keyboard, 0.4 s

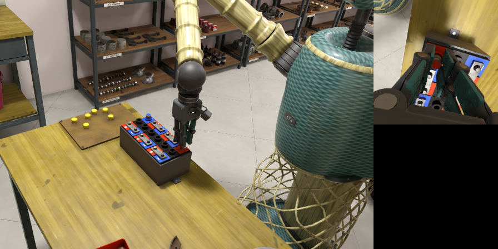R 64 694 920, 0 100 0, -78 0 -63, 15. Base. Camera 835, 6 57 82, 99 -11 0

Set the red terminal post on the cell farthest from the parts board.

> f8 x14
